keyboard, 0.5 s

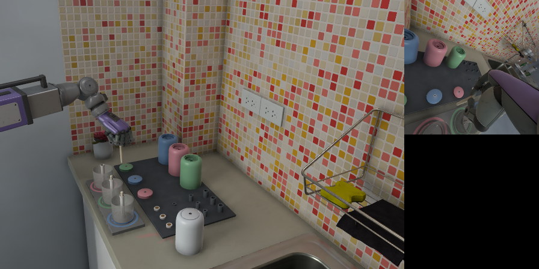R -257 569 1159, -1 100 -1, 96 1 -27, 0, tips 18 37 104, 20 56 103, 6 32 73, -8 29 66, -17 31 59. Base. Camera 746, 2 40 92, 100 -5 0

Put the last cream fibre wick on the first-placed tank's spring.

> a59 f12 w12 j1
